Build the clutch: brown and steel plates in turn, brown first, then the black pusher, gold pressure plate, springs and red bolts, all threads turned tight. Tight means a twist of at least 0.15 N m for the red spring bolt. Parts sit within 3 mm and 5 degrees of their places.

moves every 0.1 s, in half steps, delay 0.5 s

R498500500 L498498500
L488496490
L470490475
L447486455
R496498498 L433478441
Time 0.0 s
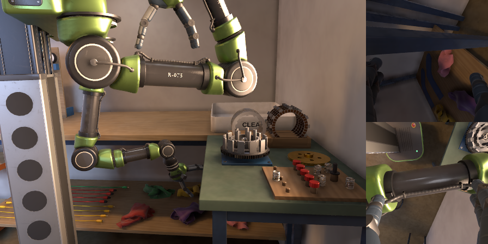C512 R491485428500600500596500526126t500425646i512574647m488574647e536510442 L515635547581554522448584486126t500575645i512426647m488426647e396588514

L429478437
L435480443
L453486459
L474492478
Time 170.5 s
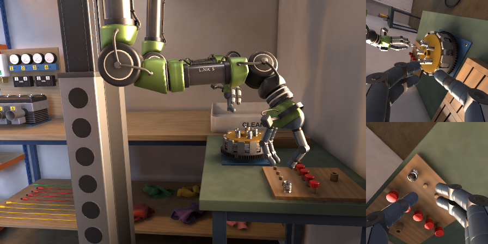C512 R561560409501600501432500573026t500478645i512521647m488521647e463498419 L550539508498548412486587548021t500520645i512482646m488482646e470498526

R463476616500506502500
R461480616500508502500
R461484616500508502500
R462490610500508502500
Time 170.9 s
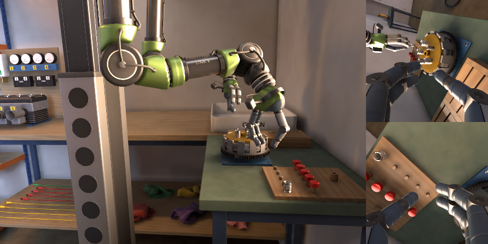C512 R556552431501600501434500575026t500478645i512521647m488521647e462498418 L550539508498548412486587548021t500520645i512482646m488482646e470498526

R466494597500508500500
R476498564
hold
R495500507502502502500
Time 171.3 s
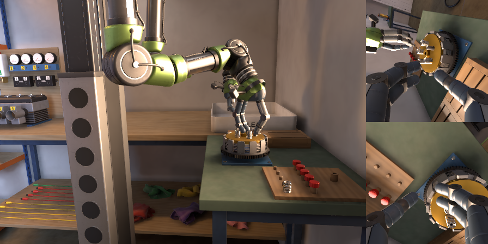C512 R550548452501600500437501578026t500478645i512521647m488521647e466498418 L550539508498548412486587548021t500520645i512482646m488482646e470498526

hold
hold
hold
hold
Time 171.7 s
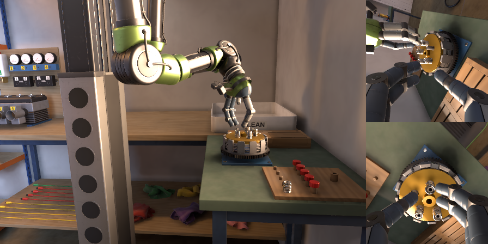C512 R545547467501600499440501580026t500478645i512521647m488521647e471498423 L550539508498548412486587548021t500520645i512482646m488482646e470498526

R498512498t500504501i500495500m500495500
R498524496
R498532496t500504500i500495500m500494500
R498528496t500506500i500495500m500494500
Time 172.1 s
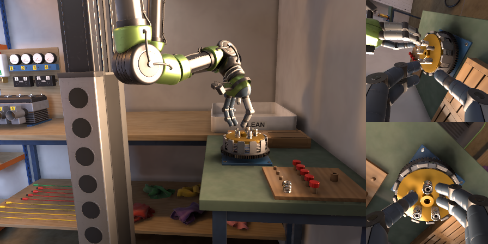C512 R545548467500600500441500581026t500478645i512521647m488521647e471498423 L550539508498548412486587548021t500520645i512482646m488482646e470498526

R498518498500500500500t500506500i500495500m500494500
Rt500505500i500495500m500494500
Rt500501499i500499499m500498499
Rt500505498i500497499m500496498
Rt500509496i500495497m500494497
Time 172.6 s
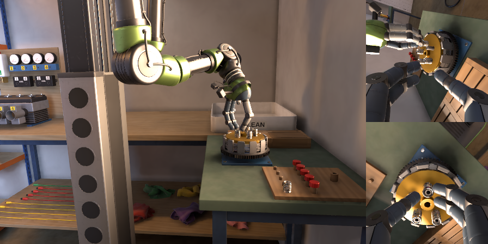C512 R545551467500600500441500581018t500482646i512517647m488517647e471498423 L550539508498548412486587548021t500520645i512482646m488482646e470498526

R498496498t500511496i500493497m500492497
R498486498t500510496
R498470500i500493498
R498458500
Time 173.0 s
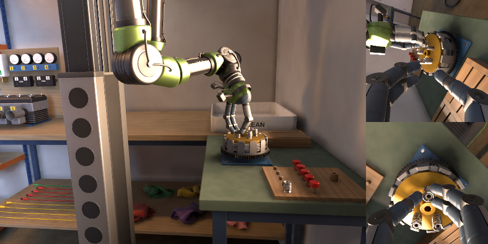C512 R545553467500600500441500581011t500485646i512513647m488513647e471498423 L550539508498548412486587548021t500520645i512482646m488482646e470498526

R499454494
R508474467500498500500
R518500433
R526522402500496502500
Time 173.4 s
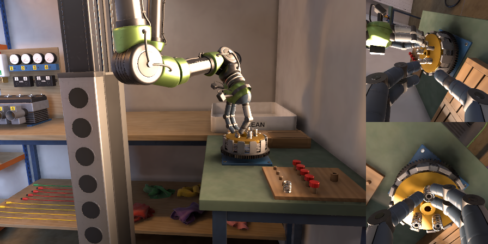C512 R545553467500600500441500581009t500487645i512513646m488512647e471498423 L550539508498548412486587548021t500520645i512482646m488482646e470498526

R529532385500494502500
R531536381502492502500
R533540381502492500500
R535542382502492500500
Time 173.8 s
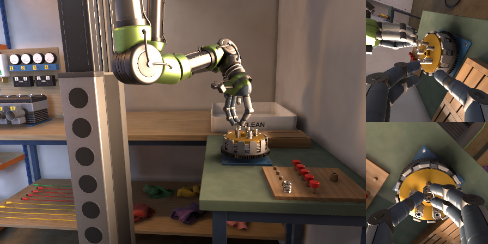C512 R545546466500600500441500580009t500487645i512513647m488512647e471498422 L550539508498548412486587548021t500520645i512482646m488482646e470498526

R535544384500492500500
R537544384500492500500
R536544386500492500500
R534540391502492500500
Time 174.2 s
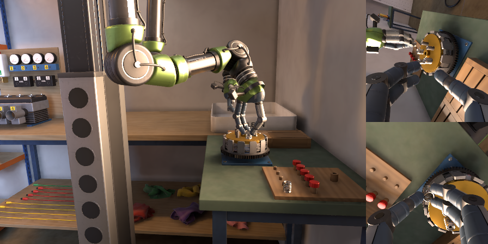C512 R551551447498600501438498579009t500487645i512513647m488512647e466498418 L550539508498548412486587548021t500520645i512482646m488482646e470498526

R530534403
R518522435500496498500
R508510469
hold
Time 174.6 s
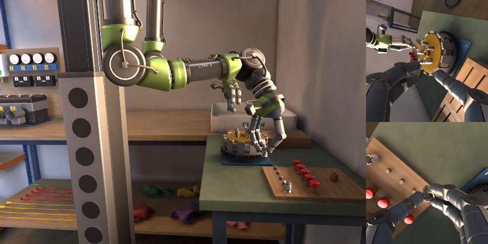C512 R557558427497600502434496575009t500487645i512513647m488512647e463498418 L550539508498548412486587548021t500520645i512482646m488482646e470498526

hold
hold
R500502500
R500508500
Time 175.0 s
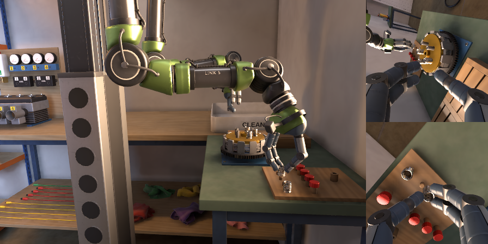C512 R563565410497600504432495573009t500487645i512513647m488512647e467498419 L550539508498548412486587548021t500520645i512482646m488482646e470498526

R500512500
R498516500
R498518500
R498518500
